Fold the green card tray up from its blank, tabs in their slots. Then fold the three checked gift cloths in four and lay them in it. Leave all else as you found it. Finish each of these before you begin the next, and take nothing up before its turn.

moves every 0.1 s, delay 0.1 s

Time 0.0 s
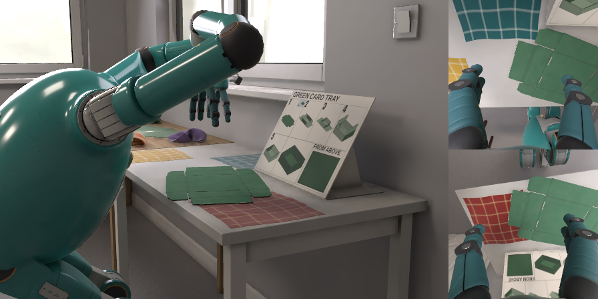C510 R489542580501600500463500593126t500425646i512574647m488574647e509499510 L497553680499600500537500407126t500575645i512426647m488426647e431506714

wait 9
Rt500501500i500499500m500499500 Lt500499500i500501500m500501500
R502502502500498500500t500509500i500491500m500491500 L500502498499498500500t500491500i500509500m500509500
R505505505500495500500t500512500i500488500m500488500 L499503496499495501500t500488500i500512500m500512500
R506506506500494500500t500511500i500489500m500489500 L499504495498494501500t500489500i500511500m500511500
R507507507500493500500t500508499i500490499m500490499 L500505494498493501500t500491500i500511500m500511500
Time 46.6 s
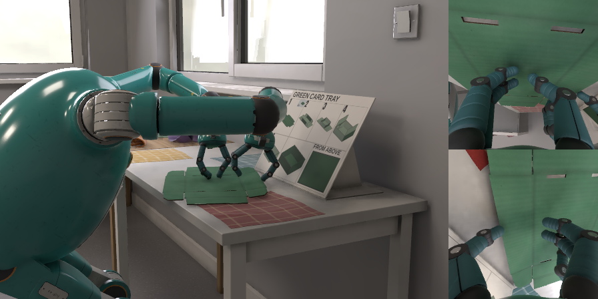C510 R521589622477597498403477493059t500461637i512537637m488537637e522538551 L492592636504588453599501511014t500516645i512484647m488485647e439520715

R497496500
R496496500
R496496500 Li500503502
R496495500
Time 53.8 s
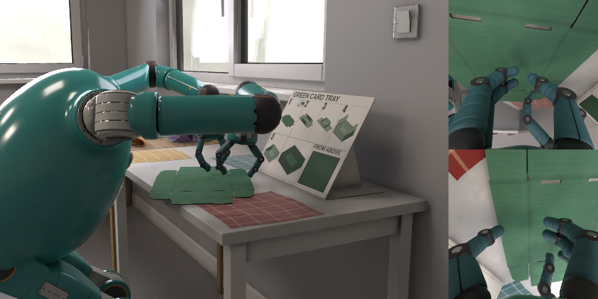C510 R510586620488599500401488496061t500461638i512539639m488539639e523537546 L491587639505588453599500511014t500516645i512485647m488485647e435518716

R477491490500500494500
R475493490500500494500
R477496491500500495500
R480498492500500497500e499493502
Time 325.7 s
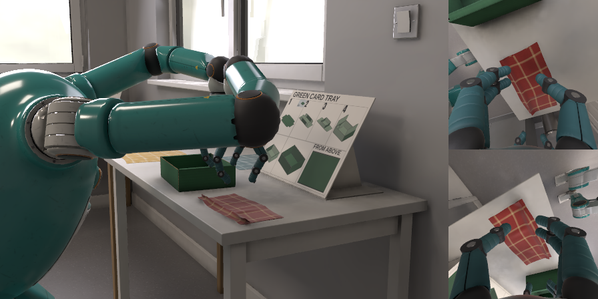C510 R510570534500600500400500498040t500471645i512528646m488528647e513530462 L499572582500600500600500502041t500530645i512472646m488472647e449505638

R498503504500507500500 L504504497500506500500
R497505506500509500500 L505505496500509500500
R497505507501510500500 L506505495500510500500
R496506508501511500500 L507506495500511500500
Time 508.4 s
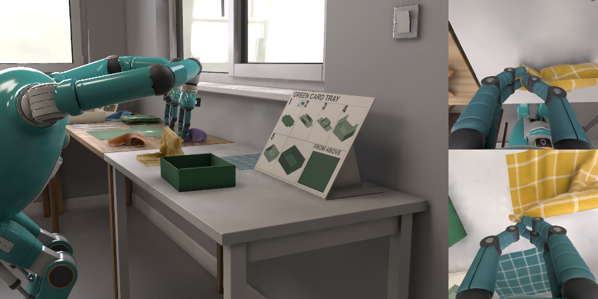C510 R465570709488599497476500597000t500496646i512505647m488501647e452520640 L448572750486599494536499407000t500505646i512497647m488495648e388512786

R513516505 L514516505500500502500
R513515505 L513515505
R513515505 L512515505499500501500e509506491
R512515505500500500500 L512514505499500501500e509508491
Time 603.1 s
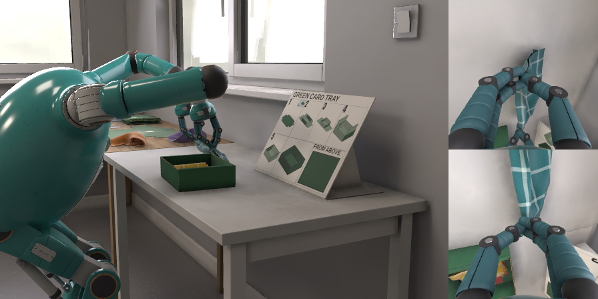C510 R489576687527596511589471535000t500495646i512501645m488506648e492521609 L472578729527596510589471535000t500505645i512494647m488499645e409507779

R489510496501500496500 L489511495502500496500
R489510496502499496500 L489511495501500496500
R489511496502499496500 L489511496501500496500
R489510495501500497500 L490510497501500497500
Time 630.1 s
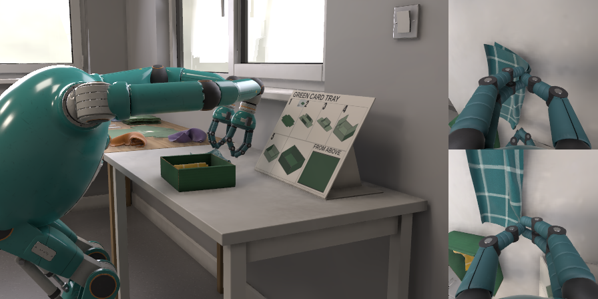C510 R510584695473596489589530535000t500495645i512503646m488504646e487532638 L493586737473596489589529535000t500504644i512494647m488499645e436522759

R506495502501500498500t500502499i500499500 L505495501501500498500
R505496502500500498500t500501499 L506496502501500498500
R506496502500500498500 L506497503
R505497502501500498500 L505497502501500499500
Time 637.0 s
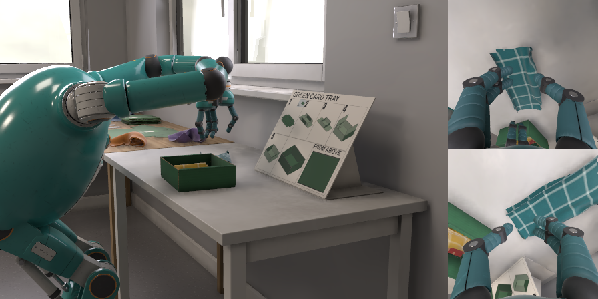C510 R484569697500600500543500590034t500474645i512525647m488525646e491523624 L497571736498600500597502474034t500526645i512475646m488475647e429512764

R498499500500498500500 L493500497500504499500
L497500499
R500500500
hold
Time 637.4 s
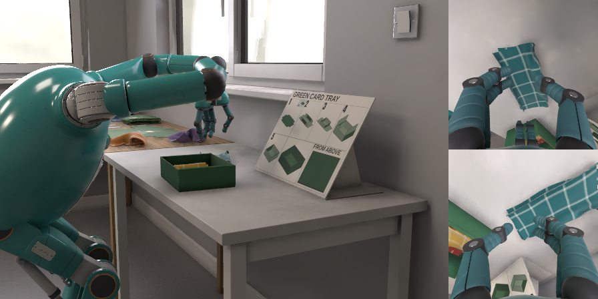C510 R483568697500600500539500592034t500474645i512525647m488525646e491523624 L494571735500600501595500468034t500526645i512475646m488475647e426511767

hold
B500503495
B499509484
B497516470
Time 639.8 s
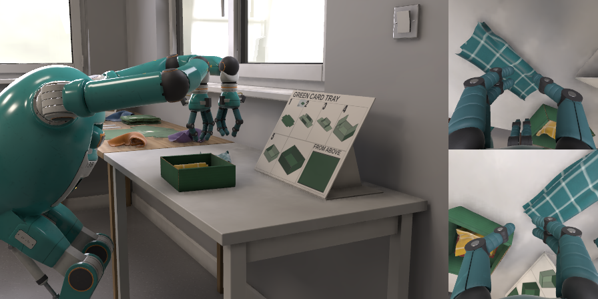C510 R480569686501600499558500582029t500477645i512522646m488523646e465523613 L505571712499600500569500427028t500523645i512478646m488478646e452512765

R498503515500490499500 L500503501500511501500
R498503515500490499500 L500504501499511501500
R497503516500490499500 L500505502499511500500
R498504516500490499500 L499506503500512500500
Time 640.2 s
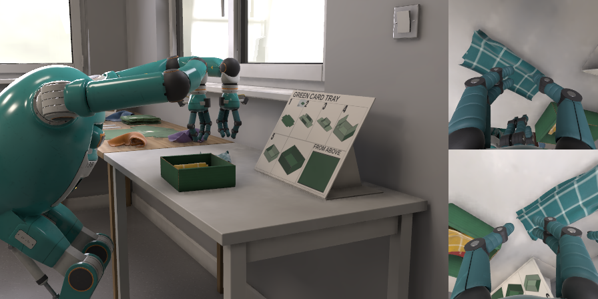C510 R479570692503600499545500589029t500476645i512522647m488523646e465524619 L505573713498600499556500417030t500524646i512477647m488477647e452513766

R499505517499489498500 L499506503500512501500
R500505517499489498500 L500506502500512501500
R500505516500490499500 L500507502499512501500
R501506516500490499500 L499508503499512501500
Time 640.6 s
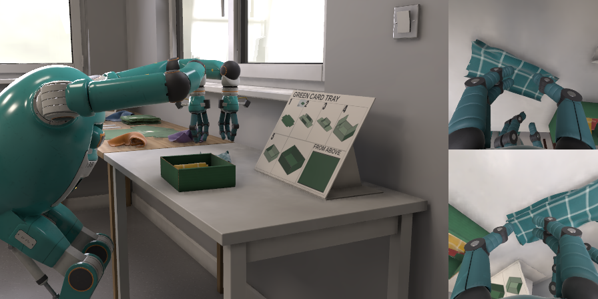C510 R479572699505600498531500595029t500476645i512522647m488523646e464524627 L504575714497600499540501408030t500524646i512477647m488477647e452515767

R501507516500489499500 L499508503500512500500
R501507516500490499500 L499508503500512500500
R502508514500491499500 L498509502500511501500
R504511514500491498500 L496511502500510501500
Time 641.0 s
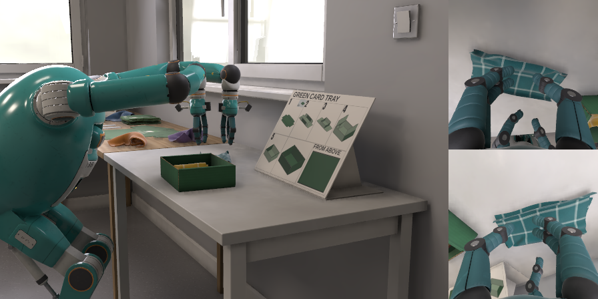C510 R479575706506600499516500599029t500476645i512522647m488523646e464526633 L504579715496600499523500403030t500524646i512477647m488477647e452517768

R507514514500492498500 L494512501500510501500
R508516514500493499500 L493512501500509501500
R508517513500493499500 L493512500500508501500
R508516511500494499500 L493511500500507501500
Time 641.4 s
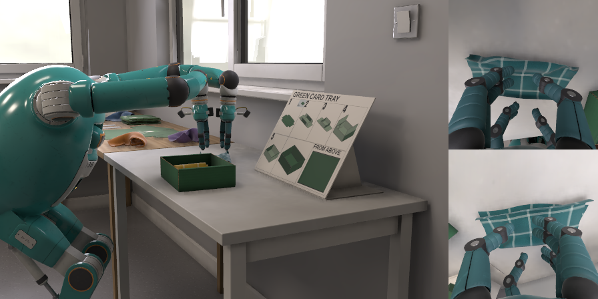C510 R482581712508600499504500600029t500476645i512522647m488523646e463529639 L501584716494600500509500400030t500524646i512477647m488477647e452520769

R507513509500495499500 L494509500500506501500
R504507505 L497506500
R501502502501499500500 L499502500500501500500
hold
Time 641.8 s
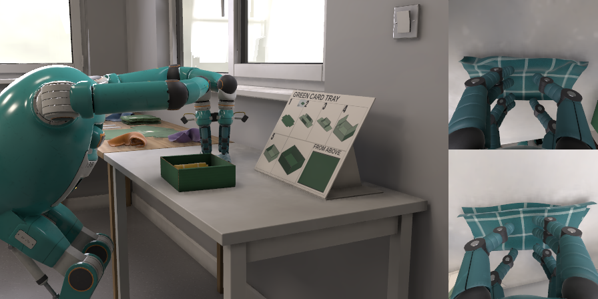C510 R485585715509600500498501600029t500476645i512522647m488523646e461532643 L499587716493600500502500400030t500524646i512477647m488477647e452521770

hold
L500500500
hold
R500501500 L499501500
R500504500
R500506500 L498502500
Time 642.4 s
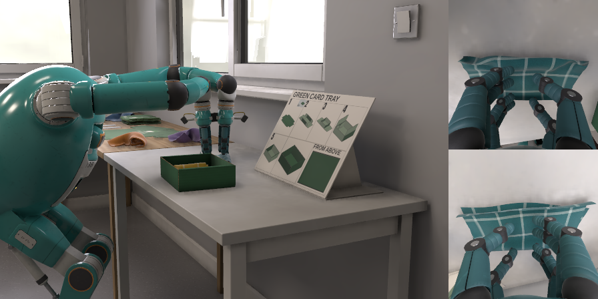C510 R485586715509600500498500600029t500476645i512522647m488523646e462532643 L499587716493600500502500400030t500524646i512477647m488477647e452521770

R499507500 L497504500
R498508500 L497506500
R498508499 L498507500499500500500
R497506499 L498507500
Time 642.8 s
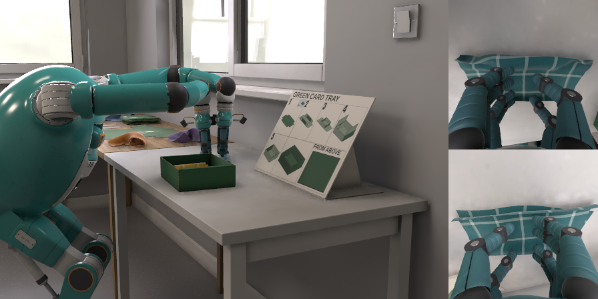C510 R484589715509600500498500600029t500476645i512522647m488523646e462534643 L498589716493600500502500400030t500524646i512477647m488477647e452522771

R496504500 L499507500
R496503500 L499505500
hold
hold
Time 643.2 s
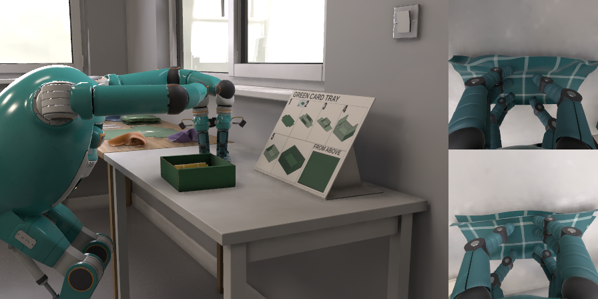C510 R483591715509600500498500600029t500476645i512522647m488523646e462535642 L497592716493600499502499400030t500524646i512477647m488477647e451523772

hold
R500501500 L500502500
R501504500 L500504500
R501506500 L500505500
R500506500 L500505500
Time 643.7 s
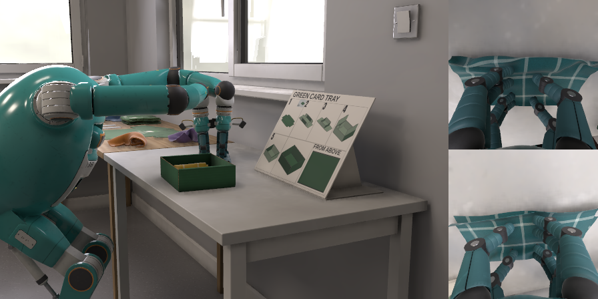C510 R483592715509600500498500600029t500476645i512522646m488523646e462535642 L497593716493600499502499400030t500524646i512477647m488477647e451524772

R500506500499500500500 L500505499
Ri500502501 L500505499
R500504499 L500504500
L500504500
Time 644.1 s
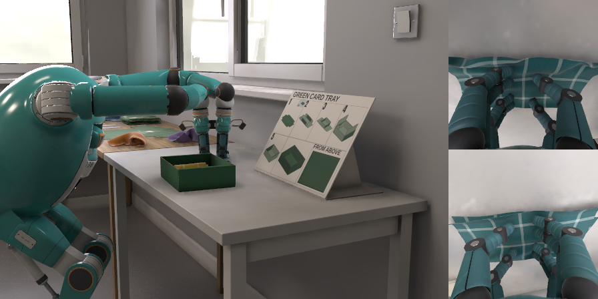C510 R483592715509600500498500600029t500476645i512522646m488523646e462536643 L497594716494600500502500400030t500524646i512477647m488477647e452525771

L500504500
Ri500503502 Li500499500
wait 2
Ri500503502
L500504500501500501500
R500504499500500500500 L500504500502500501500i500499501m500501499
R500504499501500500500i500504502 L500504500503500501500
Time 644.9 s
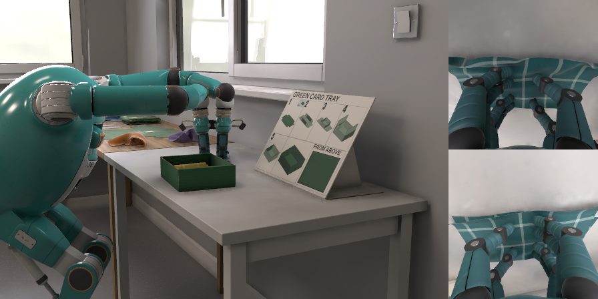C510 R483592715509600501498500600029t500476645i512522646m488523646e462536642 L497594715494600501502501400030t500524645i512477646m488477647e452525771

R500504499501500500500 L500504500503500500500
Ri500504502 L500504501503500500500i500500501
R500504500500500500500i500504502 L500504501
Rt500499500 Lm500499501
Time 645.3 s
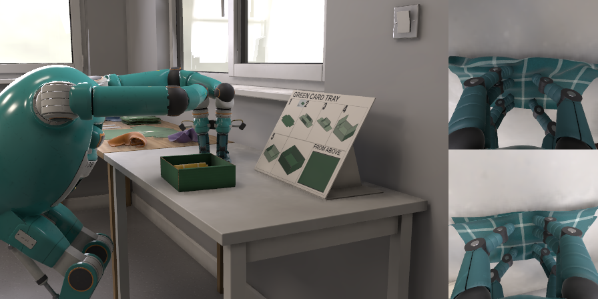C510 R483592715509600503498498600029t500477645i512522646m488523646e462536641 L497594715494600504502504400029t500523645i512476647m488478646e453524769

Lt500502501
Ri500504502 Li500501500
hold
Ri500505502
Lt500502501
R500504500501500500500 L500503502500500501500i500501499
Rt500499501 Lt500503501
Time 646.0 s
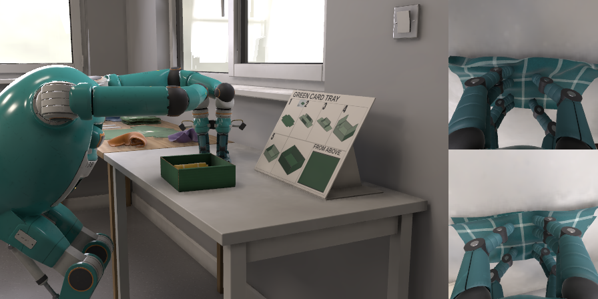C510 R483592715509600503498497600029t500476645i512522647m488523646e462536641 L497594715494600504502504400030t500523645i512477647m488477647e453524769

R500503500i500506502 L500504501
L500504501500500500500i500499500
hold
hold
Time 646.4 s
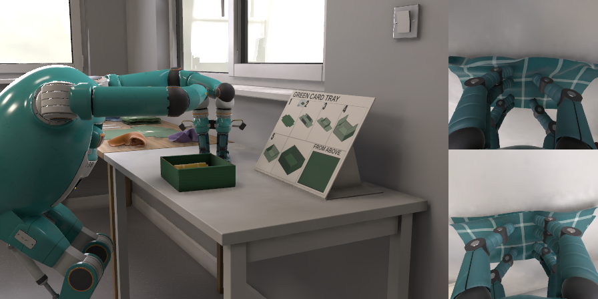C510 R483592715509600504498496600029t500476646i512523647m488523646e463537640 L497594715494600503502503400030t500524645i512478646m488477647e453524770

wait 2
Rt500505500i500494500m500496500 Lt500496500i500504500m500506499
hold
Rt500505500i500493499m500496500 Lt500496500i500504500
R500504500t500505500i500493499m500496500 Lt500496500i500504500m500505500
Rt500505500i500494500m500496501 Lt500496500i500504500
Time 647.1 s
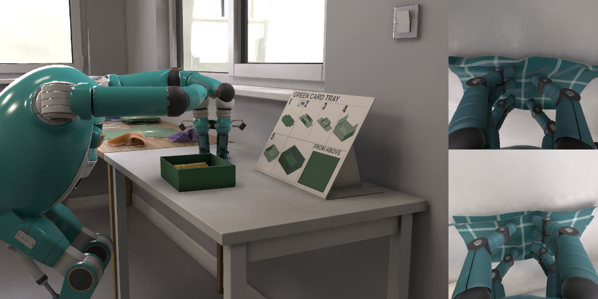C510 R483592715509600504498496600021t500481646i512519647m488519646e462537640 L497594715494600503502503400023t500521645i512480646m488482646e452524770

Rt500505500i500495500m500496500 Li500504500m500504500
Rt500505500i500495500m500495500 Lt500496500i500504500m500505500
Rt500505500i500495500m500494500 Li500504500
Rt500505500i500495500 Lt500497500i500504500m500504500
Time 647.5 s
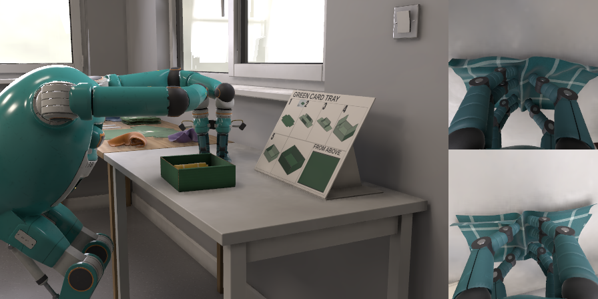C510 R483592715509600504499496600011t500486645i512513646m488515647e462537640 L497594715494600503502503400015t500517645i512484646m488486646e452524770

R500504500t500505500i500495500m500495500 Lt500497500i500504500m500505500
Rt500505500i500496500m500494500 Lt500497501i500504501
Rt500505500i500495500m500494500 Lt500497501i500504501m500505500
Rt500501500i500501500m500494500 Lt500497501i500504501m500505500
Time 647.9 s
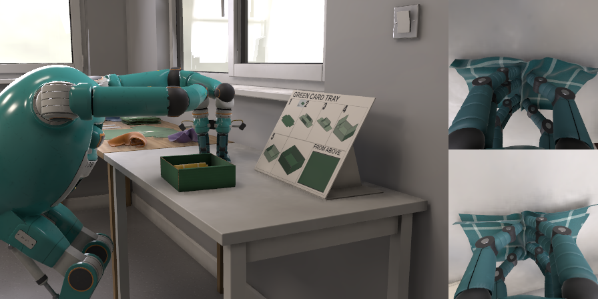C510 R483592715509600504499496600002t500490646i512510647m488510647e462537640 L497594715494600503502503400007t500513645i512488646m488491647e452524770

Rt500500499m500493499 Lt500495500i500505500m500505500
R500504500m500493499 Lt500495500i500505500m500505500
Rt500505498i500496499m500496498 Lt500494500i500506500m500506500
Rt500509497i500494498m500495497 Lt500499500i500505500
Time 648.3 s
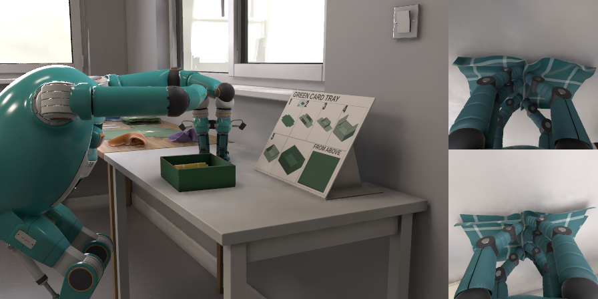C510 R483592715509600504499496600000t500490646i512510646m488505648e462537640 L497594715494600503502503400000t500510646i512493647m488494647e452524770

Rt500511496i500492498m500494496 L500504501i500506500m500502499
R500504500t500511496 Lt500494498i500503499m500505498
L500504501t500490496i500505497m500507496
L500503501t500487495i500506496m500510496
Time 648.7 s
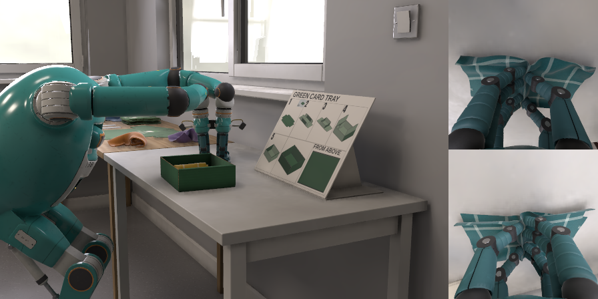C510 R483592715509599504499496600000t500492646i512508646m488505647e462537640 L497594715494600503502503400000t500511647i512496647m488495648e452524770

hold
hold
L501503501
L501504501
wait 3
R499502500t500511495i500493497m500493497 L501501501t500488495i500508497
R499499500 L500498501m500511495
R500496500m500492497 L500495500
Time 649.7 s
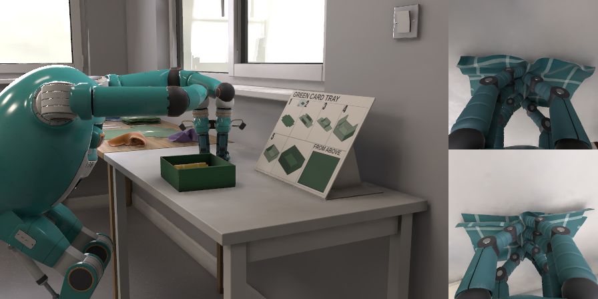C510 R483592715509600504499496600000t500492646i512508646m488505647e462537640 L497594715493600503502503400000t500509646i512495647m488496648e452524770

R500493501 L500492500i500508496
R500491500 L500491500
R499490500 L500490500
R500490500 L500490500
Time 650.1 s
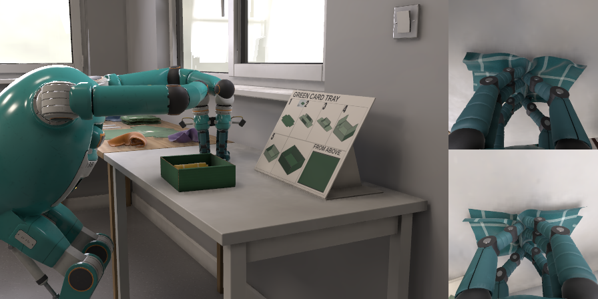C510 R483589715509600504498496600000t500493646i512507646m488505647e462535640 L497591715493600503502503400000t500508646i512495647m488496647e452523770

R500490500 L500490500
R500491500 L500491500
R500491500 L500492500
R501492500 L500493500
